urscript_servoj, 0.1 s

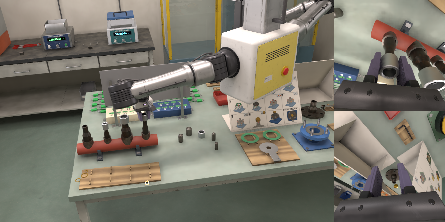R joints 8 109 -23 137 -87 66 9, 299 -420 339, 0 0 -100, 52 -85 0, 34. L joints 73 71 -99 118 73 -71 35, 401 362 192, 0 0 -100, 26 96 0, 33. Torso joints 469. Base. Camera -836 1116 1045, 70 -51 -50, -61 -79 -6
servoj([0.1408, 1.9020, -0.4055, 2.3864, -1.5198, 1.1592, 0.1620]) # right
rq_move(164) # right
servoj([1.2753, 1.2390, -1.7200, 2.0618, 1.2706, -1.2438, 0.6147]) # left
rq_move(166) # left
set_torso([0.469])
set_base([0.000, 0.000, 0.0000])

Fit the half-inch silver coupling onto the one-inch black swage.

servoj([0.1408, 1.9021, -0.4070, 2.3862, -1.5206, 1.1581, 0.1616]) # right
servoj([1.2658, 1.2283, -1.7382, 2.0456, 1.2541, -1.2188, 0.6184]) # left
rq_move(190) # left
set_base([0.000, 0.000, 0.0001])
